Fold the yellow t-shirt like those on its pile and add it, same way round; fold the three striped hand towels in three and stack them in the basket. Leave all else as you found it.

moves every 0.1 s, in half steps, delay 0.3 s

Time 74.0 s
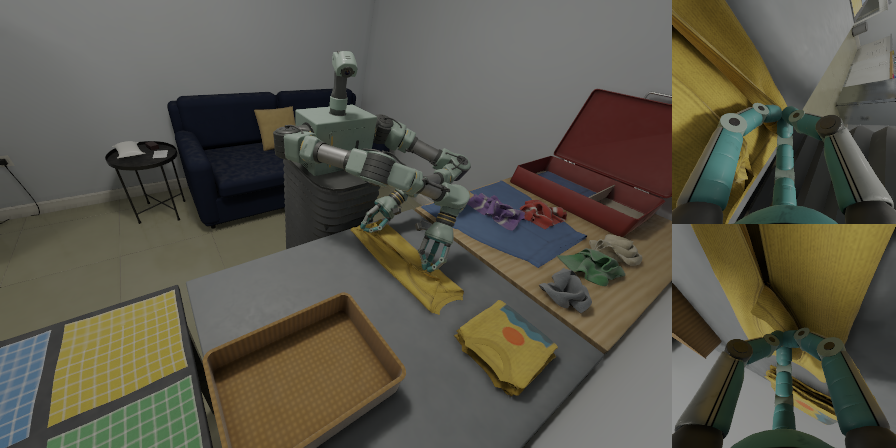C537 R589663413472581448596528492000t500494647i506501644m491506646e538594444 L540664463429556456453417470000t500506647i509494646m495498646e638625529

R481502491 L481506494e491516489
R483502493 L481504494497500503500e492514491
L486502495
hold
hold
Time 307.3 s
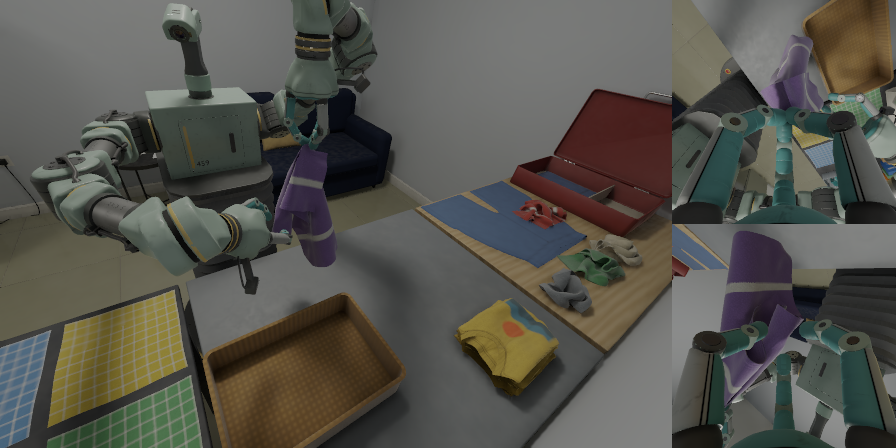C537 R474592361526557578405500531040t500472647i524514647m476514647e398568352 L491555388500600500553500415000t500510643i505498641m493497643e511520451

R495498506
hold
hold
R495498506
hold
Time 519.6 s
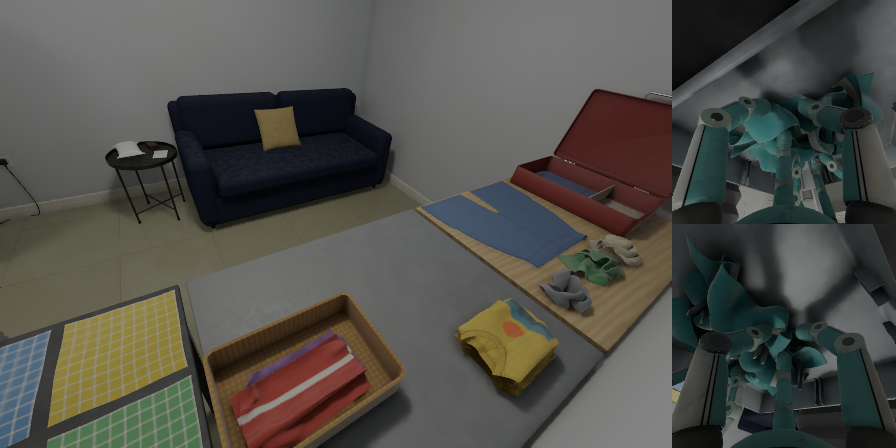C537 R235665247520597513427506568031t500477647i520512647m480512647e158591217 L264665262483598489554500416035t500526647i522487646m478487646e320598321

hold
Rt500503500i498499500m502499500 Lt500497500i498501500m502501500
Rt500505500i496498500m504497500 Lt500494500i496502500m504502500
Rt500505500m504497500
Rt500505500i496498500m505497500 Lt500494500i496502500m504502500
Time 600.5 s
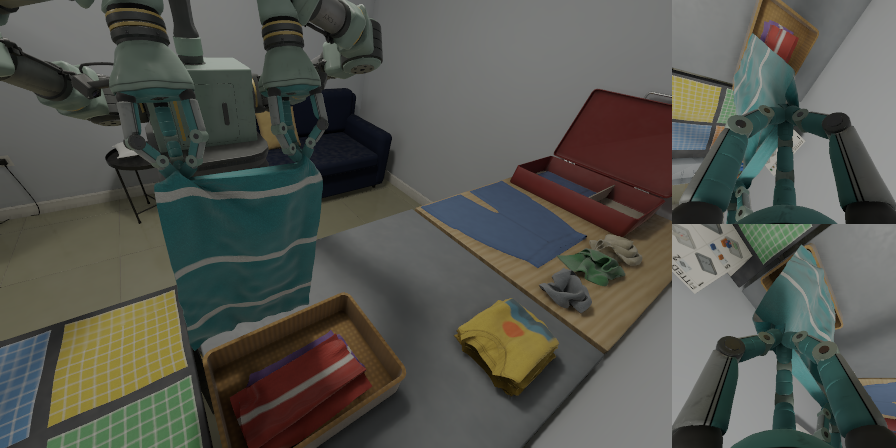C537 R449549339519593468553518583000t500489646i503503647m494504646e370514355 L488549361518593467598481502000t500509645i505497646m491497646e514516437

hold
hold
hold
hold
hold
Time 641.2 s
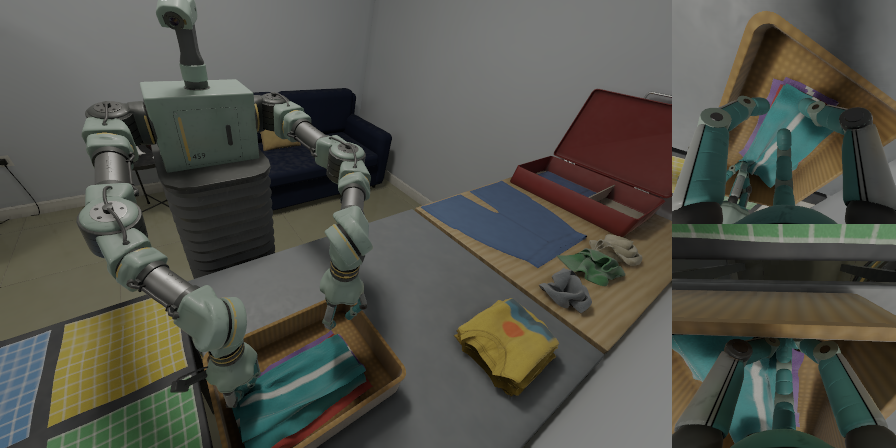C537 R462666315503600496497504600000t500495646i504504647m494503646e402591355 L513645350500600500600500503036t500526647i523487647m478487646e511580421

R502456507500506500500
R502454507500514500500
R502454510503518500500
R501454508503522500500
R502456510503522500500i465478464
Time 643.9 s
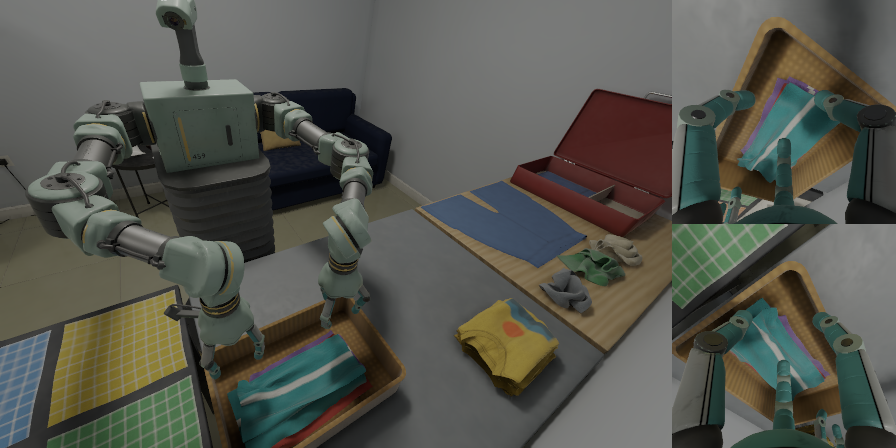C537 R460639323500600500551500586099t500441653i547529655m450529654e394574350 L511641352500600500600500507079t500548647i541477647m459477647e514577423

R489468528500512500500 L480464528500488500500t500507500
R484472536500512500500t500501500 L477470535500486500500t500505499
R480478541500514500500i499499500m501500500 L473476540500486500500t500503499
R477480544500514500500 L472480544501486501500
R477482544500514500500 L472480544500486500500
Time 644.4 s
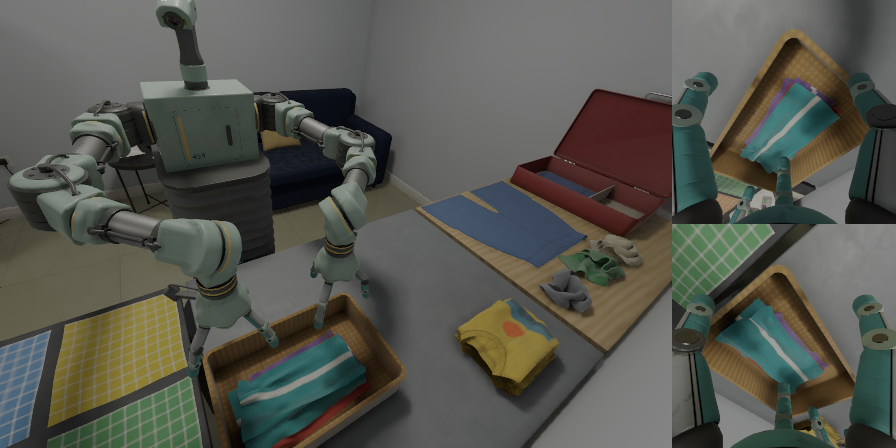C537 R459632327500600499558500582142t500416646i572542647m428541647e391570349 L509633356500600500599500514142t500579647i570459646m430460646e518573426

R477482544500514500500 L472480544500486500500
R477482544500514500500 L472480544500486500500
R477482547500514500500 L470482543500486500500
R477482547501514501500 L470482543501486501500
R479484545501514501500 L470482543501486501500
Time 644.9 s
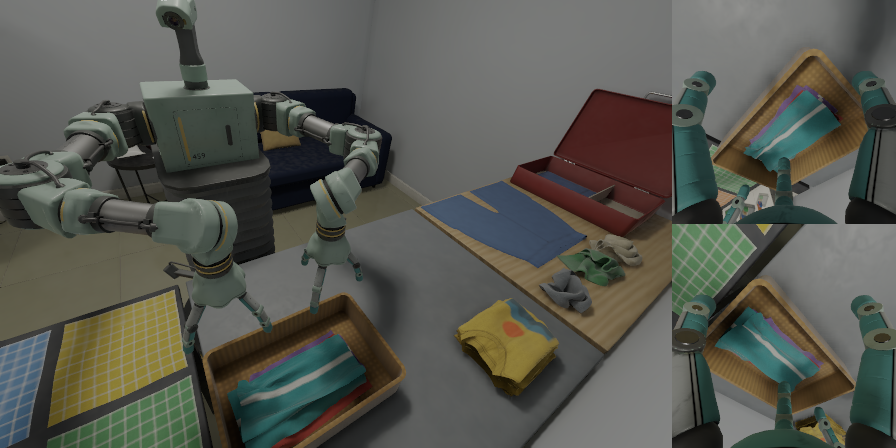C537 R455629334500600499565501576142t500418646i570541647m429541647e385568347 L504629363500600500597500524142t500582646i571459646m429459646e522572432

R479484545501514501500 L472480544501486501500
R477484544500514500500 L472480544500486500500
R479482545500514500500 L472480544500486500500
R479482542500514500500 L473482540500486500500
R484486534 L479486530
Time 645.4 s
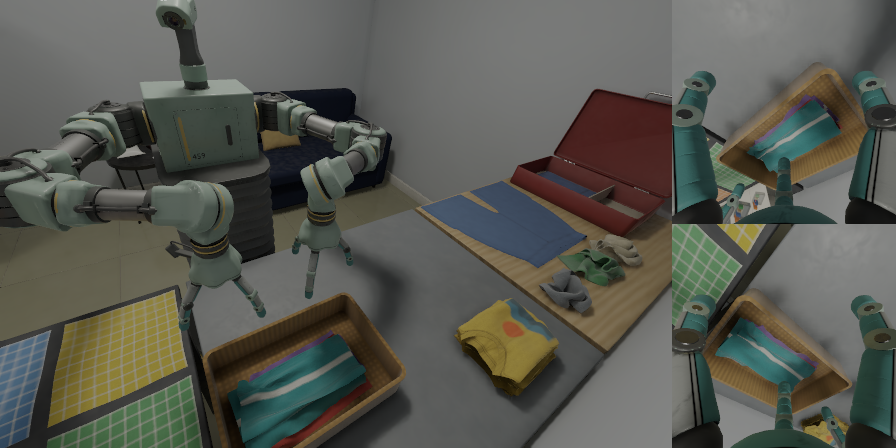C537 R451626343499600499572501570142t500418646i570541647m429541647e381567346 L499626371500600500595500532142t500582646i571459646m429459646e526571436

hold
hold
hold
hold
hold
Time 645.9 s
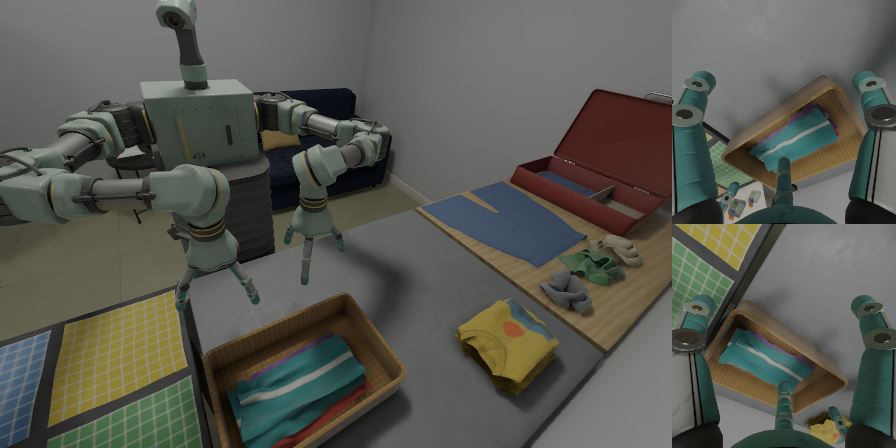C537 R448623350499600499577501564142t500418646i570541647m429541647e378566345 L494624378500600500592500540142t500582646i571459646m429459646e528571439

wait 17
R500498500
L499498501
hold
hold
hold
hold
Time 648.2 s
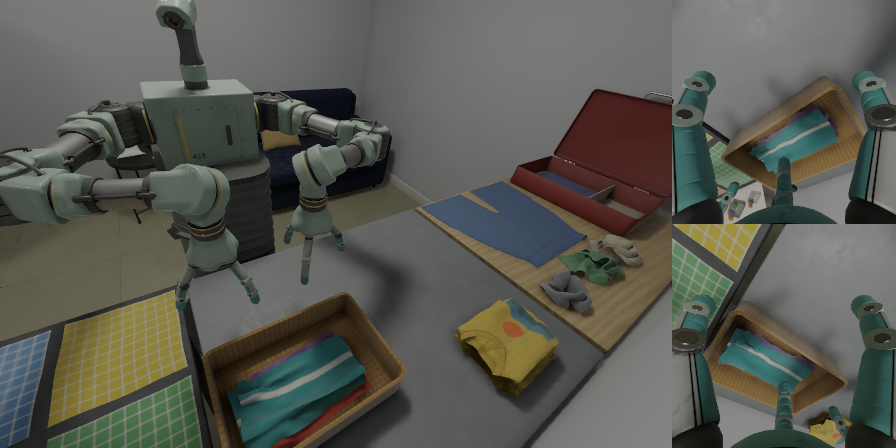C537 R448623350499600500577501564142t500418646i570541647m429541647e378566345 L494624378500600500592500540142t500582646i571459646m429459646e528571439

hold
hold
hold
hold
hold
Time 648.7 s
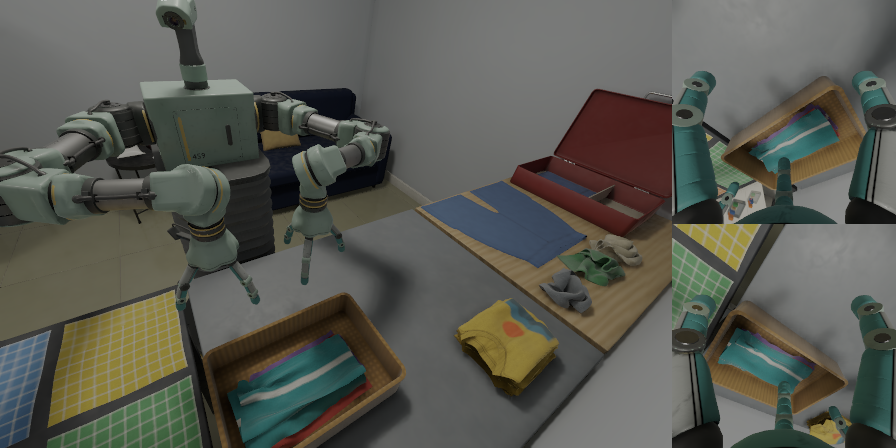C537 R448624349499600500577501564142t500418646i570541647m429541647e378566345 L494624378500600500592500540142t500582646i571459646m429459646e528571439

hold
hold
hold
hold
hold
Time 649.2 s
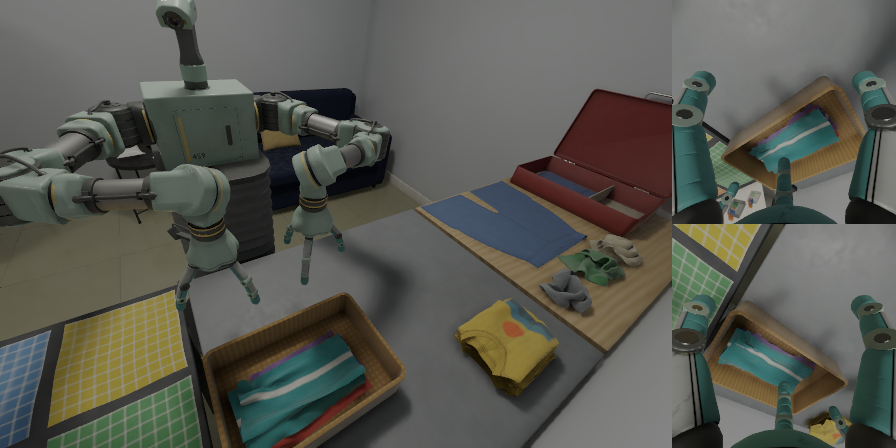C537 R448624349499600500577501564142t500418646i570541647m429541647e378566345 L494624378500600500592500540142t500582646i571459646m429459646e528571439

done
